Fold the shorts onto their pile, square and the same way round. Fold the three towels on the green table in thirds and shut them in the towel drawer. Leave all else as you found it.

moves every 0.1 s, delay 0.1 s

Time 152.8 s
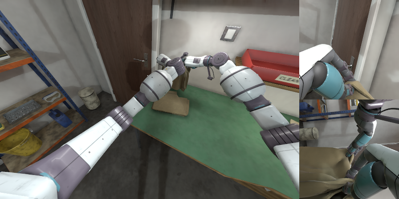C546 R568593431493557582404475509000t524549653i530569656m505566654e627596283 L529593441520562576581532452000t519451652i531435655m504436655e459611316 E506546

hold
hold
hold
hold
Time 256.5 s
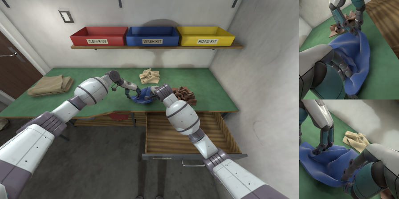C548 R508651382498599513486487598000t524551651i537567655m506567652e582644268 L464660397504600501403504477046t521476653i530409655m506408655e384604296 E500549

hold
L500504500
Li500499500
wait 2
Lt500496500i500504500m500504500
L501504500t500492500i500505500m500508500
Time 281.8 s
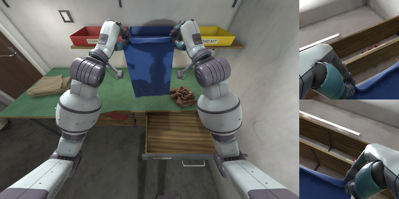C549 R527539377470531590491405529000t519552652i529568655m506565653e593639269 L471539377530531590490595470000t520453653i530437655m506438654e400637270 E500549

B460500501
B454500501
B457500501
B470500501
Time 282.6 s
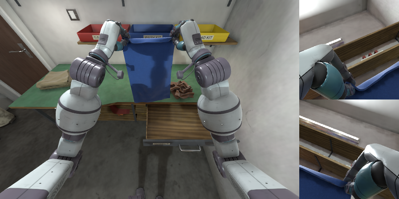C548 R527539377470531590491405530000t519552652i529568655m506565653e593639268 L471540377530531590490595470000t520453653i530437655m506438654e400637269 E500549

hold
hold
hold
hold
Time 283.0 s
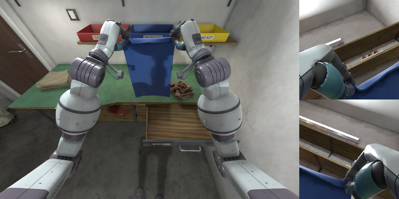C548 R527539378470531590491405529000t519552652i529568655m506565653e593639270 L471539377530531590490595471000t520453653i530437655m506438654e400637271 E500549

hold
hold
hold
hold
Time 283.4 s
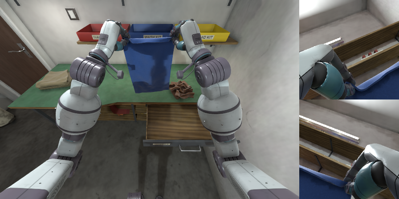C548 R527539378470531590491405529000t519552652i529568655m506565653e593639269 L471539377530531590490595470000t520453653i530437655m506438654e400637270 E500549

hold
hold
hold
hold
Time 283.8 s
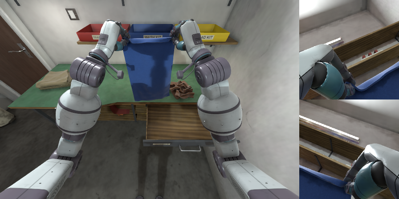C548 R527539377470531590491405529000t519552652i529568655m506565653e593639269 L471539377530531590490595470000t520453653i530437655m506438654e400637270 E500549

hold
hold
hold
hold
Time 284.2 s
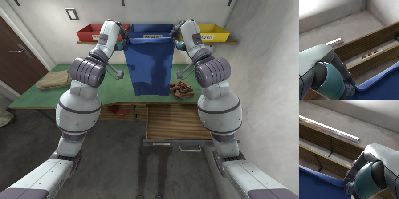C548 R527539378470531590491405529000t519552652i529568655m506565653e593639269 L471539377530531590490595470000t520453653i530437655m506438654e400637270 E500549

hold
R500507498499500500500 L500507498499500500500
R500514495 L500514495
R500522493498500499500 L500522493498500501500
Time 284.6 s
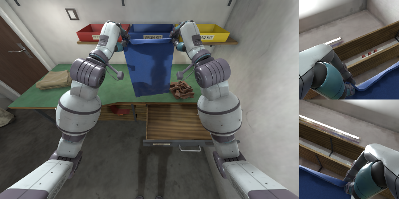C548 R527541377470532590491405530000t519552652i529568655m506565653e593639268 L471541377530532590490595470000t520453653i530437655m506438654e400637269 E500549

R500526491497500498500 L500526493497500501500
R500529493497500498500 L501530494497500501500
R500530496497500499500 L501530496497500501500
R501532498497500499500 L500531498496500501500
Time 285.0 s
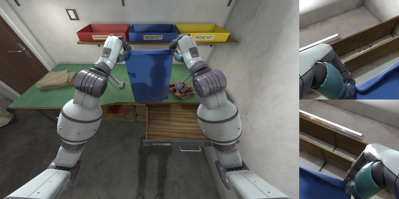C548 R527553374471536589489407534000t519552652i529568655m506565653e595643259 L472553374529536589489593466000t520453653i530437655m506438654e400642260 E500549

R500534500496500499500 L500534500496500501500
R500535501496500499500 L500535501496500502500
R500533502496500499500 L500534502497500502500
R500526503497500498500 L500526503497500501500
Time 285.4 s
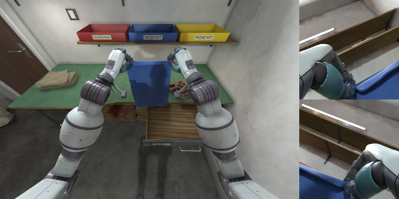C548 R527567374471541587488409539000t519552652i529568655m506565653e595647249 L471567374528541587487591461000t520453653i530437655m506438654e399645251 E500549

R500518506497500498500 L500519505496500501500
R500511515497500499500 L500510515496500501500
R500507525496500499500 L500507526497500501500
R500505534496500499500 L500505534497500501500
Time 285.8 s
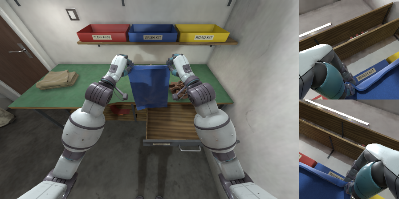C548 R527575379472545585486411543000t519552652i529568655m506565653e596647247 L472574379528545585486589457000t520453653i530437655m506438654e398646249 E500549

R500504537497500499500 L499505537497499501500
R500505535498500499500 L499505535497499501500e499489526
R500506532498500499500 L500506532498500501500
R500507530498500499500 L499507530498500501500
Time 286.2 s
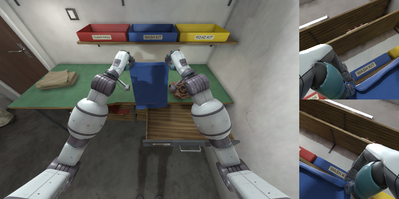C548 R527577393473549583485413547000t519552652i529568655m506565653e596643258 L472577393527549583485587453000t520453653i530437655m506438654e399642259 E500549

R501508530498500500500 L499508529498500500500
R501510530498500500500 L500510529498500500500
R500511529497500499500 L500511529497500501500
R500512528497500499500 L500512529497500501500
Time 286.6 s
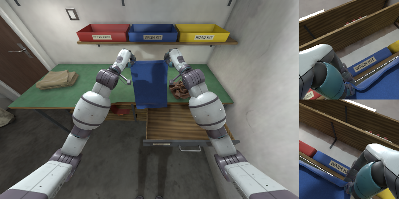C548 R527581406473552581484415550000t519552652i529568655m506565653e595640266 L472581406526552581484585450000t520453653i530437655m506438654e399638267 E500549

R500512527498500499500 L499512528498500501500
R500515526498500499500 L500514526498500501500
R500515525497500499500 L500515525497500501500
R501518525497500499500 L500517524497500501500
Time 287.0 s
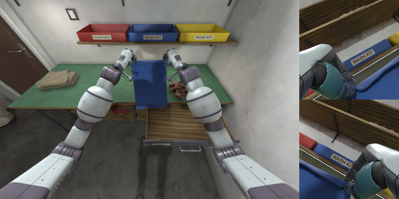C548 R527587418474556579482417553000t519552652i529568655m506565653e594636273 L472587418526556579483583447000t520453653i530437655m506438654e400634274 E500549

R501519524497500499500 L500520524497500501500
R500522523497500499500 L500521523497500501500
R500521523497500499500 L500521522497500501500
R500522522496500499500 L499522521496500501500
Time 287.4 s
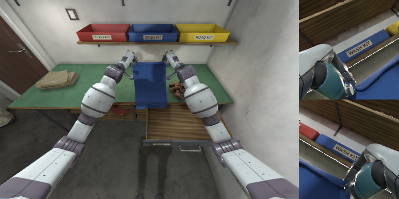C548 R527595428475560576481420557000t519552652i529568655m506565653e593633279 L472595428525560576481580443000t520453653i530437655m506438654e402631280 E500549

R500521521496500499500 L499522521496500501500
R500522520496500499500 L500522521496500501500
R500524520496500499500 L500523520496500502500
R500524520496500498500 L499524519496500502500
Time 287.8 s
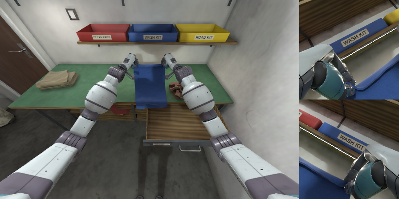C548 R527605437476564573480424561000t519552652i529568655m506565653e592630284 L472605437524564573480577439000t520453653i530437655m506438654e403628285 E500549

R500524519496500498500 L499524519496499501500
R500522516496500499500 L499522517496499501500
R500520513496501499500 L500519513496500501500
R500514510 L500514509
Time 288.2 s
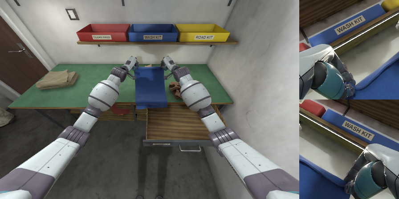C548 R527615444477569569479428566000t519552652i529568655m506565653e591627288 L472615444523569569479572434000t520453653i530437655m506438654e405625289 E500549

R500510507498500499500 L499510506499500501500
R501506503 L500505503499500501500
R501501501500500500500
hold
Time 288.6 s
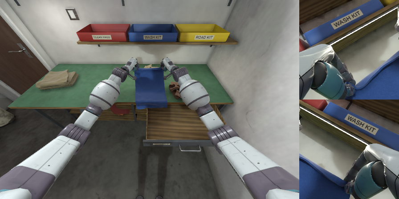C548 R527619447478571567478429567000t519552652i529568655m506565653e590625291 L472618447522570567478571433000t520453653i530437655m506438654e406624291 E500549

hold
hold
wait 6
R501504503 L500505504
R501509508499500500500 L500510508499500500500
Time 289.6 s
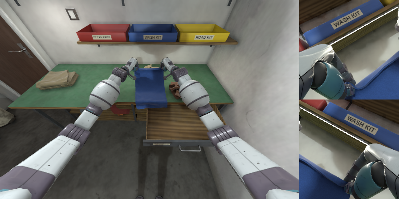C548 R527619447478571567478429567000t519552652i529568655m506565653e589625291 L472619447522571567478571433000t520453653i530437655m506438654e406624292 E500549

R501515513 L500515513
R500517516499500499500 L499518517499500501500
R500520517498500499500 L499520518498500501500
R501519518 L499518518
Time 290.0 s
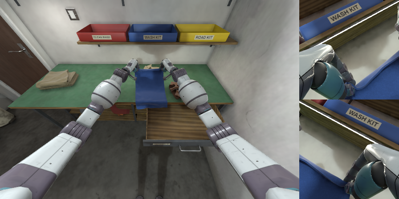C548 R527624452479572566478430568000t519552652i529568655m506565653e588623294 L472624452522572566478570432000t520453653i530437655m506438654e408622295 E500549

R500518518499500500500 L498518518499499501500
R500519518499500499500 L499518518499500501500
R500517519 L500518518
R501517519499500500500 L499517519499500501500
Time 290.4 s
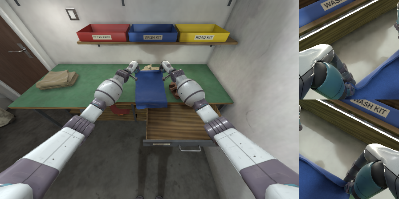C548 R527632459479573565477432569000t519552652i529568655m506565653e585618299 L472632459521573565477568431000t520453653i530437655m506438654e411617301 E500549

R501516517498500500500 L499517517
R501513515 L499513516499499500500
R500510512 L499510512
R500507508 L499506508
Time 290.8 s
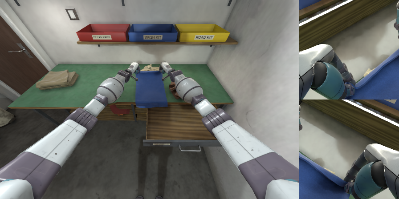C548 R527639467479574564477433570000t519552652i529568655m506565653e583611306 L472639467521574564477567430000t520453653i530437655m506438654e415611307 E500549

R500503504
L499501501
hold
hold
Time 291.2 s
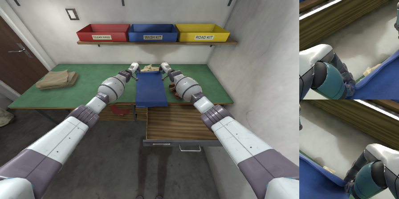C548 R527641469479574564477433570000t519552652i529568655m506565653e581609309 L472641469521574564478567429000t520453653i530437655m506438654e417609309 E500549

R501500500
hold
hold
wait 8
R500503495 L500502495
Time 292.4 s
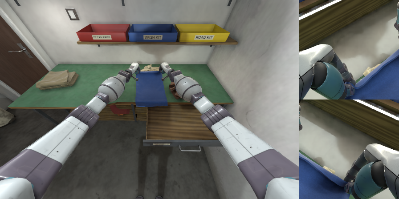C548 R527641469479574564477433571000t519552652i529568655m506565653e581609309 L472641469521574564478567429000t520453653i530437655m506438654e417609309 E500549

R500505489 L501504488
R501508482 L501507481500500501500
R501507478 L501506477
R501506476 L501505475500499501500
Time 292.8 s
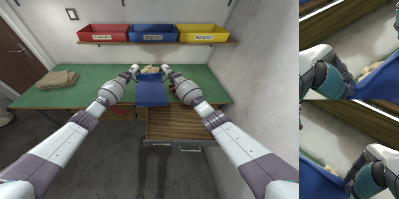C548 R527643463479574564477433571000t519552652i529568655m506565653e582614304 L472643463520574564477567429000t520453653i530437655m506438654e416614304 E500549

R501504476500499500500 L501505475
R501502476 L502503475500499500500
R502502476 L501502475
R501502476499499500500 L502502474
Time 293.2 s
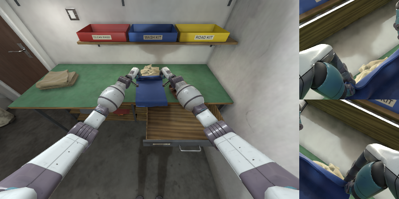C548 R528645453479574564476433570000t519552652i529568655m506565653e586623295 L473645452519574564478567429000t520453653i530437655m506438654e414625294 E500549

R501500476 L501501475500499500500
R501501476500499500500 L502502474
R502504475 L502503474e496516478
R502504476e512510479 L502504475e496514478
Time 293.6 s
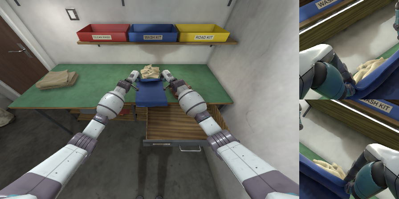C548 R528645443478575563476433570000t519552652i529568655m506565653e589629286 L473645441519574564478567429000t520453653i530437655m506438654e414633284 E500549

R501505475500499500500e512509479 L502505475500499500500e498514478
R502506476 L502506475e500514477
R502509476 L502508475
R502509477 L502509477
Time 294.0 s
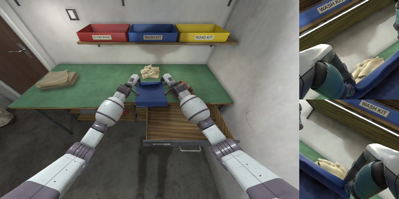C548 R529648432478574563475433570000t519552652i529568655m506565653e593634277 L474648431518574564479567429000t520453653i530437655m506438654e412639274 E500549

R501510479500499500500 L502511478
R501512482 L501513480500499500500
R501511485 L501512484
R501511489 L501510489
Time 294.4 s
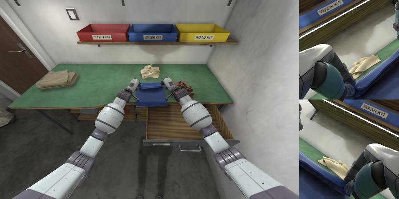C548 R530652424477574563475433570000t519552652i529568655m506565653e595639268 L474652422518574565480567429000t520453653i530437655m506438654e413645265 E500549

R501507493 L501507492
hold
R500502499
hold
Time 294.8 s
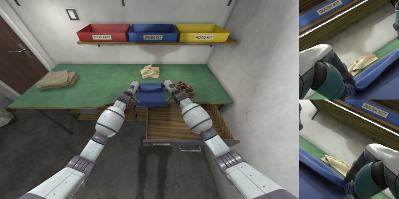C548 R530655421477574563475433570000t519552652i529568655m506565653e596640265 L475655419518574565480567429000t520453653i530437655m506438654e414647261 E500549

L500501500
hold
hold
R500503497500499500500 L499503498
R500506495501499501500 L499506495501500500500
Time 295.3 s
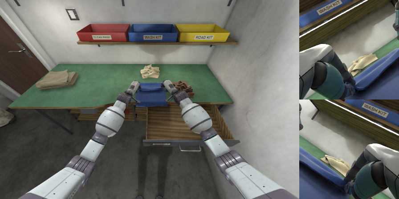C548 R530655421477574563475433570000t519552652i529568655m506565653e596640265 L475655419518574565480567429000t520453653i530437655m506438654e414647261 E500549

R501507494502499501500 L499507494502500499500
R501505495503500501500 L500506495502499499500
hold
R500503499 L500502499501500500500
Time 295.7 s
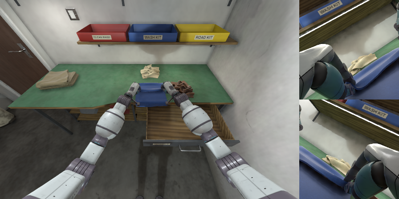C548 R530657419476572565475431568000t519552652i529568655m506565653e596641262 L474657417518573566481569430000t520453653i530437655m506438654e415649258 E500549

hold
hold
hold
R500498501t506526488i500476490m501494497 L500499501t505469487i499522490m501507496
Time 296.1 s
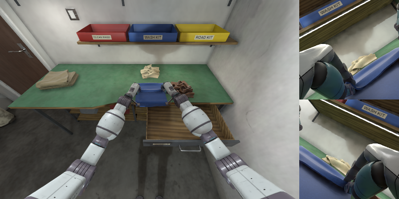C548 R530658419476572565475431568000t519552652i529568655m506565653e596642262 L474658417519572567481569431000t520453653i530437655m506438654e416649257 E500549

R500497502t504511495i501490495m501502499 L500498502t503484494i500508496m500498499
R499497502t502491500i501506498m500512501 L501498503t501504499i500489500m500486500
R499498502t501483501i499513499m500515501 L501498503t501513500i500483501m500486500
R499498502t502480502i499513499m500514502 L501498502t501516501i499483499m500482501
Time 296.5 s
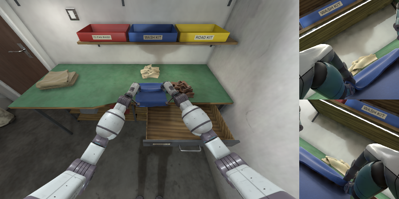C548 R530657420476572565475431568000t520551651i531571655m506570653e596641262 L474657417518572567481569431000t520452652i530434655m506434653e416649258 E500549

R499498502m500508501 L501497502i500487499m500490501
R499499501t500495500i500503500m500502500 Lt500505500i500496499m500495501
Rt500501500 Lt500501500
Ri500499500m500499500 Li500502500
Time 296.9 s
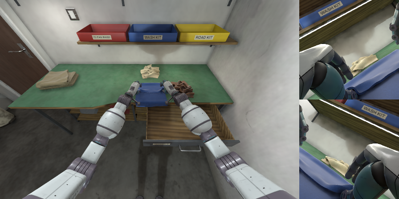C548 R529656420476572565475431568030t522532653i530583654m506583654e595641263 L475656418518572567481569431029t521466653i530417654m506418654e416648259 E500549

Lt500499500
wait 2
R501494495 L499494494
R502488489 L498488488
R503483481 L497484480
